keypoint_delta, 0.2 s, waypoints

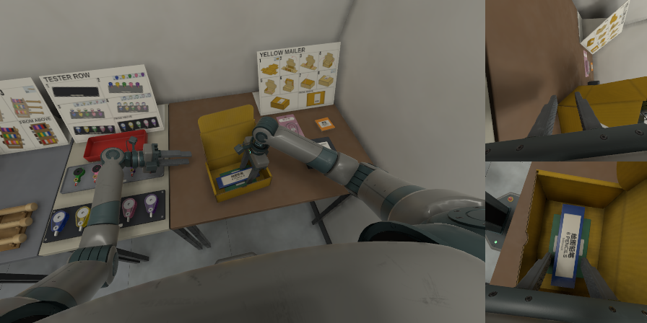R 15 732 394, -23 97 -8, -34 0 94, 66. L -233 689 445, 85 43 31, 40 -91 14, 40. Base. Head -12 58. Camera 764, 0 85 53, 100 0 0

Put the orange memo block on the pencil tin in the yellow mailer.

R500477500 L500500500500500500500500500 B500500500
